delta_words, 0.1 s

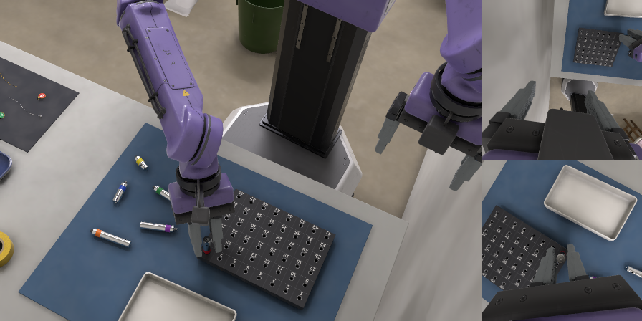R -8 858 382, 11 91 -40, -96 0 -26, 23. L 270 593 391, 0 100 0, -86 0 51, 94. Camera 912, 5 84 54, 100 -6 0

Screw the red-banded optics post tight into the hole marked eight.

R right 0 ccw 27 L right 0
